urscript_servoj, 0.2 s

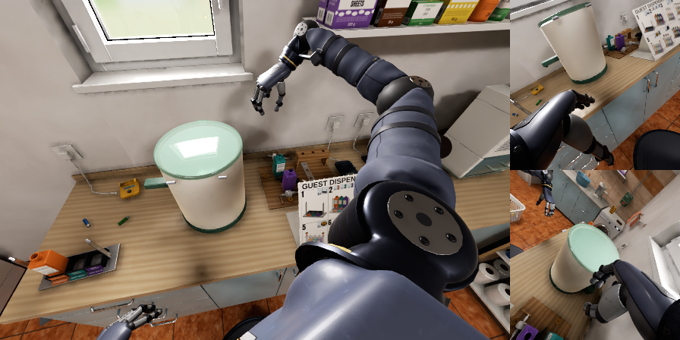R joints 96 76 -85 69 122 -88 -68, 501 -499 439, 0 1 -100, 45 89 1, 37, tips 15 21 124, 24 73 125, 6 73 125, -10 41 66, -21 39 60. L joints -21 14 0 126 53 -80 -33, 301 120 147, -18 -29 -94, -66 74 -10, 96, tips 15 12 123, 21 -106 124, 4 -106 125, -13 -107 122, -28 -104 102. Torso joints 925. Base. Head -44 47. Camera 107 -56 776, 49 -47 -73, -69 -72 0
servoj([1.6692, 1.3274, -1.4752, 1.1994, 2.1350, -1.5276, -1.1880]) # right
rq_move(156) # right
set_thumb([0.015, 0.021, 0.124]) # right
set_index([0.024, 0.073, 0.125]) # right
set_middle([0.006, 0.073, 0.125]) # right
set_ring([-0.010, 0.041, 0.066]) # right
set_little([-0.021, 0.039, 0.060]) # right
servoj([-0.3647, 0.2434, -0.0053, 2.1997, 0.9259, -1.3910, -0.5690]) # left
rq_move(0) # left
set_thumb([0.015, 0.012, 0.123]) # left
set_index([0.021, -0.106, 0.124]) # left
set_middle([0.004, -0.106, 0.125]) # left
set_ring([-0.013, -0.107, 0.122]) # left
set_little([-0.028, -0.104, 0.102]) # left
set_torso([0.925])
set_base([0.000, 0.000, 0.0000])
set_head([-0.7664, 0.8212])

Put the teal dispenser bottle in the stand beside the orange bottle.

rq_move(157) # right
set_thumb([0.016, 0.021, 0.124]) # right
set_ring([-0.010, 0.041, 0.065]) # right
set_base([0.000, 0.000, -0.0124])
